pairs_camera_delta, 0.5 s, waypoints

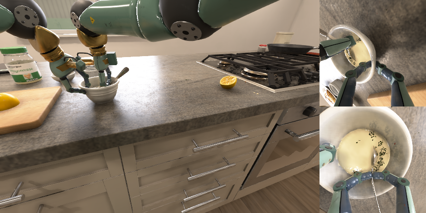R -154 -61 403, 1 76 65, -5 -65 76, 0, tips 0 -6 84, 0 4 83. L -198 -45 353, 18 60 78, -42 76 -49, 0, tips 0 6 96, 0 -4 97. Camera 191, 0 -86 -51

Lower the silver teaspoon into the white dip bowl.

R: grip=+7 thumb thumb_x=+0 thumb_y=-4 thumb_z=+0 index index_x=+0 index_y=+6 index_z=+1 | L: position x=+0 y=+0 z=+0 rotation rx=+0.0 ry=+0.0 rz=+0.1 thumb thumb_x=+0 thumb_y=-16 thumb_z=-10 index index_x=+0 index_y=+21 index_z=-14
